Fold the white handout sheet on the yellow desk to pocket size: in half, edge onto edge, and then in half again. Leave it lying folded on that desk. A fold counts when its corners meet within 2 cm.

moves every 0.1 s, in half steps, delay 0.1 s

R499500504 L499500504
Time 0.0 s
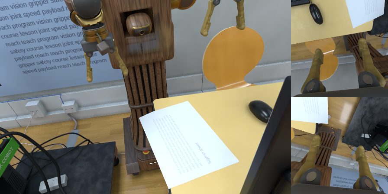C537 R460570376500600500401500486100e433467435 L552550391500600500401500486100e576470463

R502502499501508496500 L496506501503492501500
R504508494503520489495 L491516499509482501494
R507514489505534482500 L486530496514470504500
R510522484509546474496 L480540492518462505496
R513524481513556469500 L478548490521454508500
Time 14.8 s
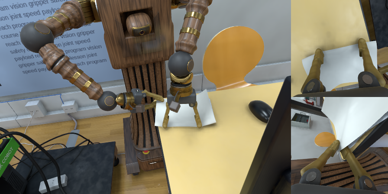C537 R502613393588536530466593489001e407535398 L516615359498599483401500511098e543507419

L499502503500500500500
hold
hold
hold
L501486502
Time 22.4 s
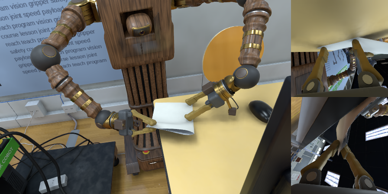C537 R493603351588480457510419558001e403554401 L524613376425564515481500402069e583529428

R507462548422500512500
R506468551424500512500
R506476551426500511500
R506482551432498511500 L502500506498496501500
R507486548438498509500 L508496504492484501500
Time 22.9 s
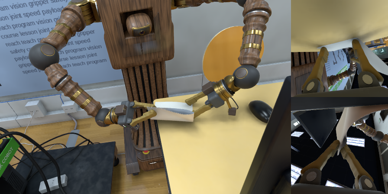C537 R495595361591468473516467593001e403552401 L524613376425564515481500402069e583529428

R506490546442500508500 L511492503484470501500
R506496544446500509500 L515492501485460500500
R505500542448500508500 L517494501491456499500
R504502539448500508500 L517498501497456499500
R507506540446500509500e524502496 L516498503497458499500
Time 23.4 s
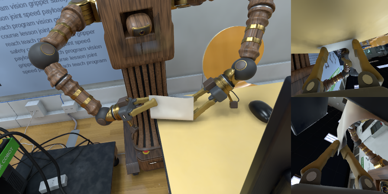C537 R497594372594466490517517597001e403552400 L527612376424564490506492401069e594526437

R508512544440498517500 L510498505500470500500
R509518548434498523500
R507524548428496530500
R505530547422494533500
R506536544420490538500
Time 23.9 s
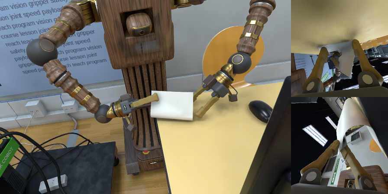C537 R499598381598481505509564577001e403545399 L528612376427564477523492403069e597525440

R505540541420488538500
R502542533422486538500
R502544527423484535500
R500542521431484533500
R501538516438484528500e532474494
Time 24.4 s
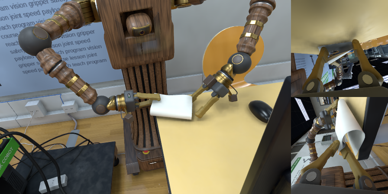C537 R500606388598513516483593531001e404537399 L528612376427564477523492403069e597525440

R500530513453486524500
R500520506466488517500
R497514505480494511500
hold
R499500504
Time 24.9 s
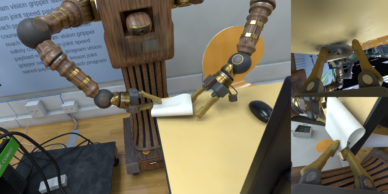C537 R500613390592535517465594495001e406532398 L528612376427564477522492403069e597525440

hold
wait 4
L505492503
L513484502
L530474503
L543468503500502500500
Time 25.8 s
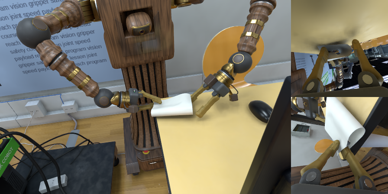C537 R500613390592536517465593494001e406532398 L529611376427564477522492403069e598524440

L546452506506512494500
L536438507512524486500
L516438510514542477500
L497450509510556472506
L480464511505572469500
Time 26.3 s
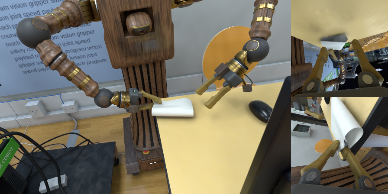C537 R500613390592536517465593494001e406532398 L537601376429570490509495401069e595513441

L470472510500584466509e388498420
L463480510493588465500
L461488508486588464506
L458494507478588465500
L457500503473588467507
